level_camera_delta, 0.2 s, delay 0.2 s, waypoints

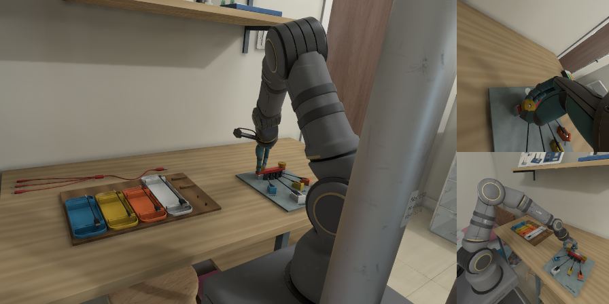R 135 360 898, -2 100 0, 32 1 95, 19, tips 14 22 104, 21 54 106, 6 54 105. Base. Camera 409, 3 33 94, 100 -9 0

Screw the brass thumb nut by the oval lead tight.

R499499500499545498485t502512497i499493498m499493497
